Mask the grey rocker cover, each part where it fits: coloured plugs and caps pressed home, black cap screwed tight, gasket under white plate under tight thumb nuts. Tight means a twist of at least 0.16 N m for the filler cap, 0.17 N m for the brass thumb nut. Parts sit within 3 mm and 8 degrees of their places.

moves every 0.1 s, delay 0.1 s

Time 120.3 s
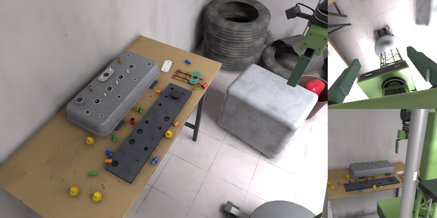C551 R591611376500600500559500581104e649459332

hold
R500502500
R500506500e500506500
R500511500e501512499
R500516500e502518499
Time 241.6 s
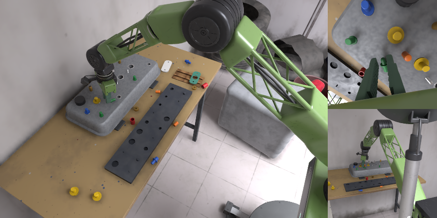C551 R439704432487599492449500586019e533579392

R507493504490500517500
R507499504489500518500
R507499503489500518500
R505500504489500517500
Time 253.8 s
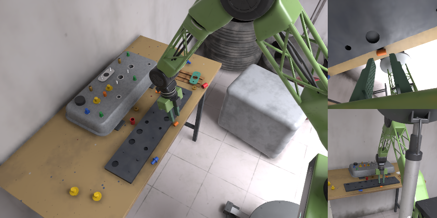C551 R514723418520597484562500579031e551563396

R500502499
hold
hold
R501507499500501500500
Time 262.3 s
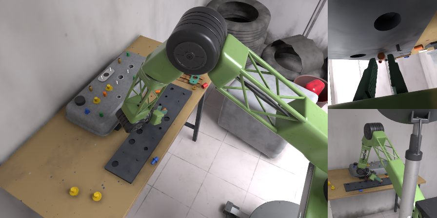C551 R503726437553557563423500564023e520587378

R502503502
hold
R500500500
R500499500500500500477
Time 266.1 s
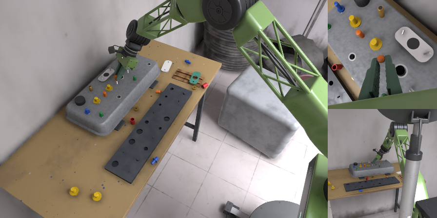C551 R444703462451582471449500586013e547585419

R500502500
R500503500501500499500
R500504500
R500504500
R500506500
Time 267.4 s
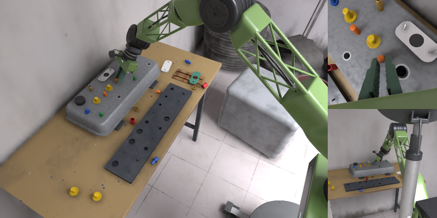C551 R444709462452583472449500586013e545588420

R500504500
R500502500
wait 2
R499505500
R499508500
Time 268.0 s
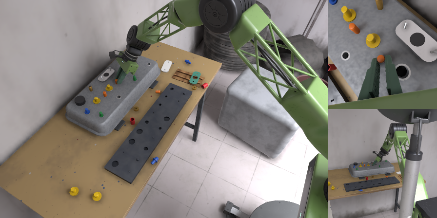C551 R444710462452583471449500586013e545588421

R500511500
R500513500
R500514500
hold
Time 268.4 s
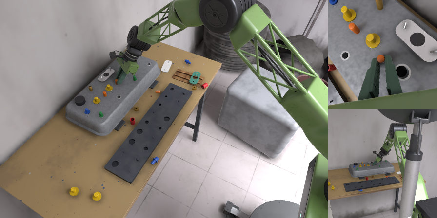C551 R444710462451582471449499586013e545589421

R499514500
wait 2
R500510500
R500506500
R500503500
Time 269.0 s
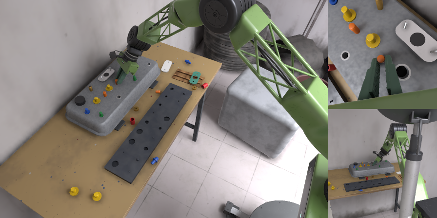C551 R444710462451582471449499586013e545589421

R500501500
R500500500
R500500500500500500510
hold
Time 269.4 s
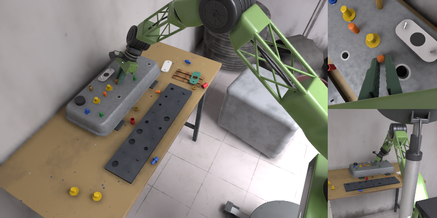C551 R444710462452583471449500586013e545588420

hold
hold
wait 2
R503495502
R507489504
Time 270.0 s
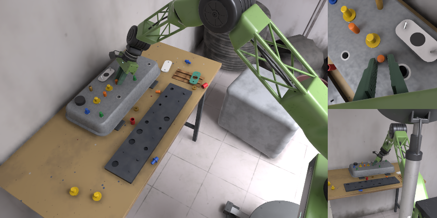C551 R444710462452583471449500586023e545588421

R516481506500502498500
R526477508500504494500
R543481508501508487500
R556490507502513481500
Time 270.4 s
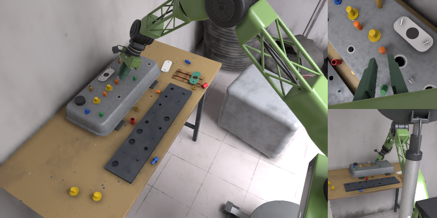C551 R452702465456586474452502588023e552579419

R559499504503516478500
R557506503504517477500
R552517503505517477500
R547526502506517478500
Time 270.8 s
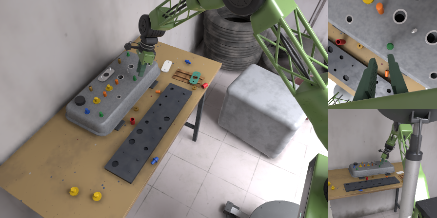C551 R477702467479597485476509597023e558570415

R536535502507516481500
R525538502507514484500
R515536502506510488500
R508531501504507491500
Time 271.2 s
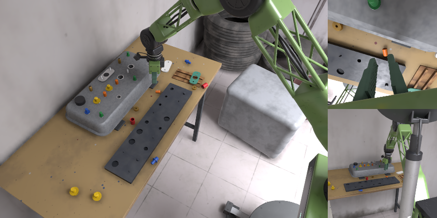C551 R491716468502600496500504600023e553575415

R504521500503504495500
R502513500502502498500
R501505500501501499500
hold
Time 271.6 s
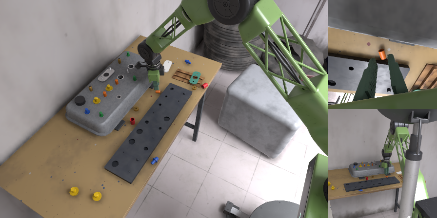C551 R492724468508600500505500600023e549579416

hold
hold
R501507500499499500500
R501515499499498500500
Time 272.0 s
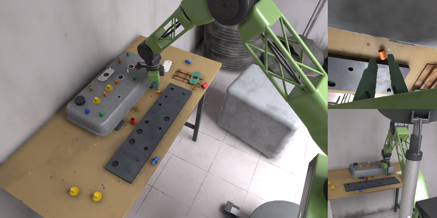C551 R492724468509600500505500600023e549580416

R502519500
R502516500500499500500
R501512500
R500508500
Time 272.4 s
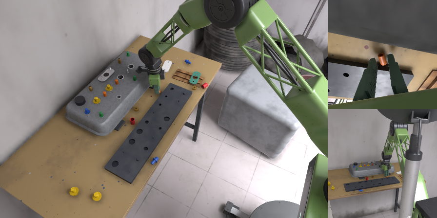C551 R493732468509600499503500600023e547583418

R500504500
R500502500
R500501500500500500477
R500500500
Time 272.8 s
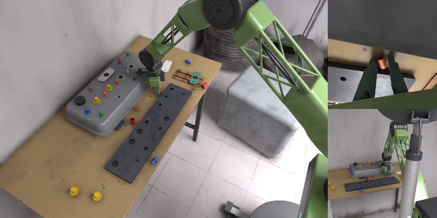C551 R493733468509600499503500600023e547584419

hold
hold
hold
hold
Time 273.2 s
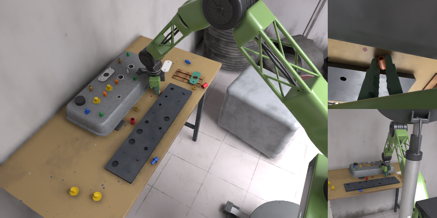C551 R493733468509600499503500600014e547584419

hold
hold
R500494500
R499485500501499500500
R498470500501493500500
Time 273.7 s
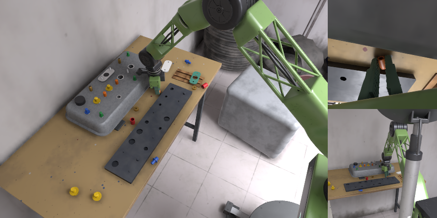C551 R493732468509600499503500600013e548582418

R496457500500485500500
R489447499500477501500
R479446497500470501500
R463458495500466500500
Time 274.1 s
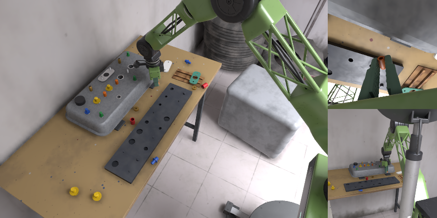C551 R489712467507600502477499597013e552572410

R450474494500466499500
R444492493500469499500
R448503493500473500500
R459513495501480500500
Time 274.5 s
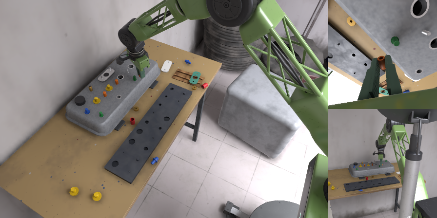C551 R469703465507600505435500576013e542578406

R472518496501487500500
R486517498500493501500
R495513500
R499506500
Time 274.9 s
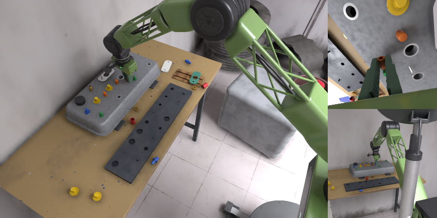C551 R459709464505600507423500563013e537585406

hold
hold
hold
hold
R500502500500500499500
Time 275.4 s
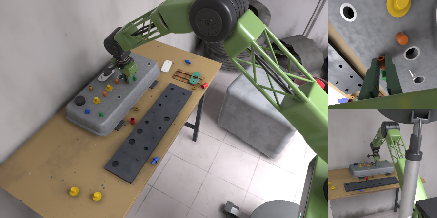C551 R459710463505600507423500563013e537585406

R500505500
R500506500
R500505500
hold
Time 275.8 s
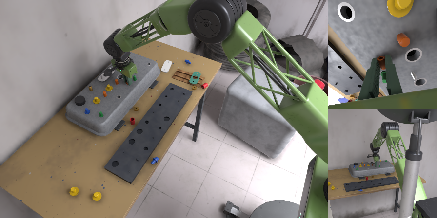C551 R459712463506600507423500563013e536586406

R500500500
hold
hold
hold
hold
hold
R500500500500500500510
R500500500500500500509
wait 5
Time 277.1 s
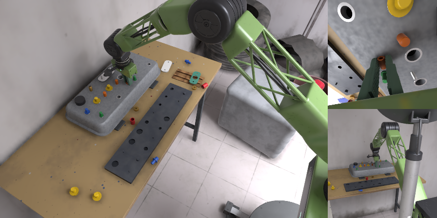C551 R459712463506600507423500563023e536586406

hold
hold
hold
R500495500
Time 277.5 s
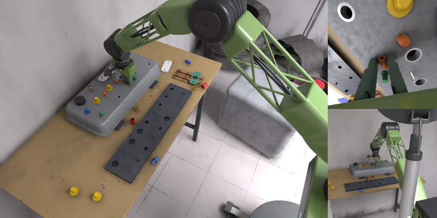C551 R459712463506600507423500563023e536586406

R500489500
R500483500496500504500
R500482501491500508500
R502485503485500513500
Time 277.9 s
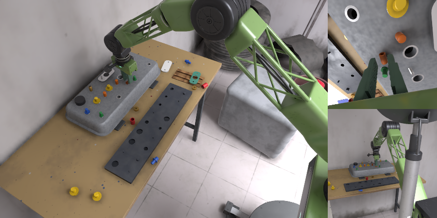C551 R459706463501600501423500563023e540582407

R502490503480500516500
R503495503477500518500
R502496502476500519500
R502496503477500519500
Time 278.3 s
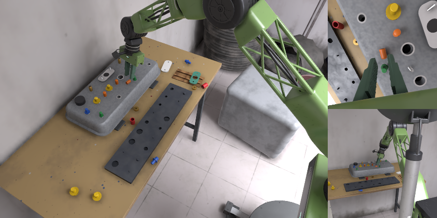C551 R460703464477593471423500563023e549583419

R503496504479500517500
R503498504483500515500
R503500504486500512500
R501502501490500508500
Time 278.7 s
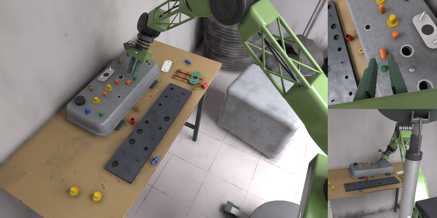C551 R461702466458576449423500563023e554588430

R499504499494500504500
hold
R500501499499500501500
R500500500
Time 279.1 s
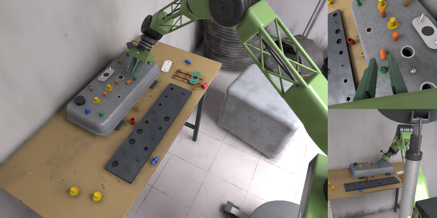C551 R460703466455571445423500563023e554591433

hold
hold
hold
R497505496
R493510493
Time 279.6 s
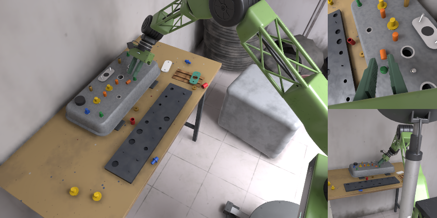C551 R460703466455571445423500563023e554591433

R491513491
R492511492
R494509493
R496506495
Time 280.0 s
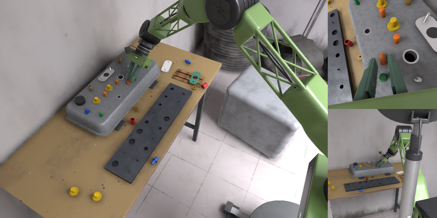C551 R457708462455571445423500563023e551594431

R499503498
R500501500
R500501500500500500478
hold
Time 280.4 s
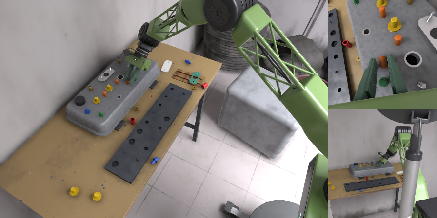C551 R456709461455571445423500563023e550594431

hold
hold
hold
hold
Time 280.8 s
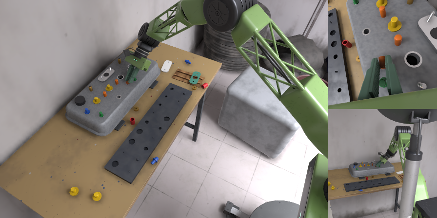C551 R456709461455571445423500563013e550594431

hold
hold
R500494500
R500489501502500498500
R501488504508500491500
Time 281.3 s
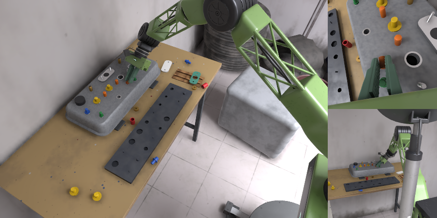C551 R456708461455571446423500563013e551593430

R501490506513501484500
R501492509518501479500
R502494513520502477500
R501496515522502477500
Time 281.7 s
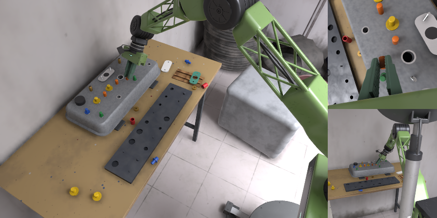C551 R457704464474589462424506565013e547588422

R501496516522502477500
R501496516523502477500
R501497517524502476500
R501496518525502476500
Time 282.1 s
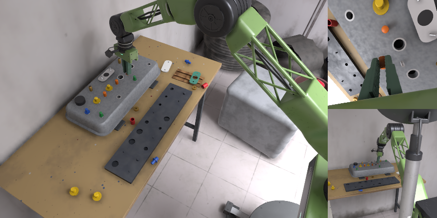C551 R458702471505600492429509569013e537591413

R500497520527502476500
R499496520527502477500
R498496518526502478500
R498499516523502481500
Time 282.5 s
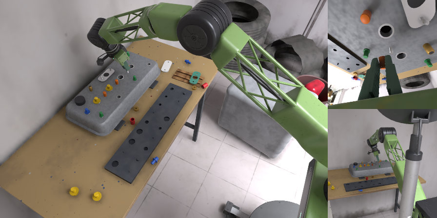C551 R457700479537589527433505574013e524603405

R498502512519501485500
R499505508513500489500
R500507503507500494500
R501507501503500498500
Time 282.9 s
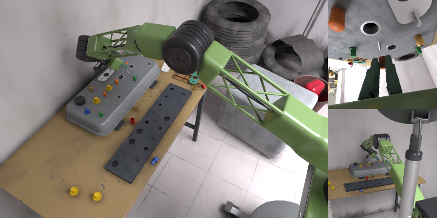C551 R457701483553571545435500576013e517614403

R501504501501500499500
hold
hold
hold
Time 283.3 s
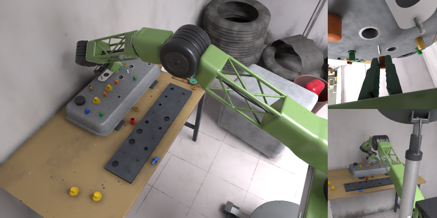C551 R457703484554570547435500576013e517615403

hold
hold
R501501500
R501502499
R501504499
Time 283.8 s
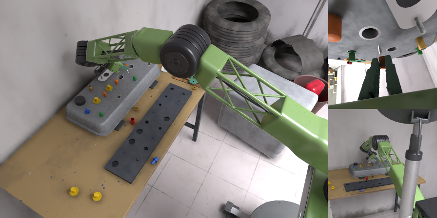C551 R457703484554570547435500576013e517615403

R500505500
R500506501
R500506500
R500506500
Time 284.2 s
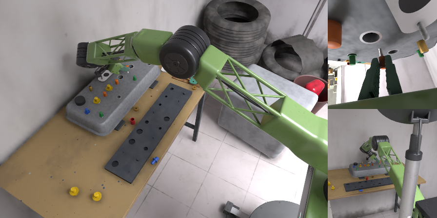C551 R457705483554570546435500576013e516616403

R500506500
R500506500
R500505500
R500506500
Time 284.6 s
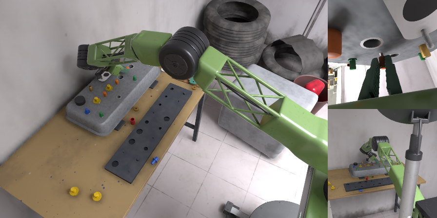C551 R457708483554570547435500576013e516617403

R500506500
hold
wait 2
R501504500
R501507500
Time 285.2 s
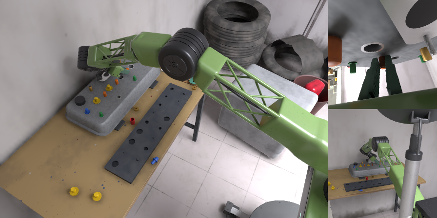C551 R457709483554570547435500576013e516618403

R500509500
R500511500
R500512500498500501500
R500512500
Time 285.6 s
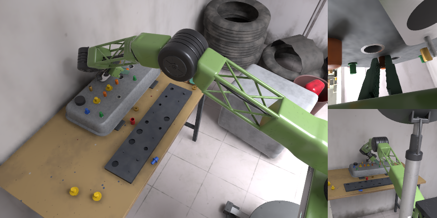C551 R457709483555569547435500576013e515619403

hold
R501513500
hold
hold
R500509500
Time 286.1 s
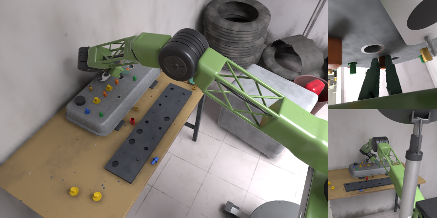C551 R457709483554569547435500576013e515619403

R500505500
R500503500
R500501500
hold
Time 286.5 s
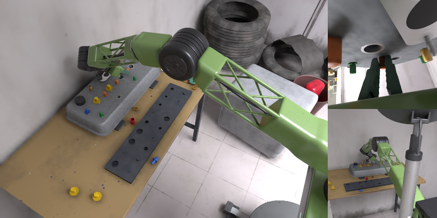C551 R457709483554570546435500576013e516618404

R500500500500500500510
hold
hold
hold
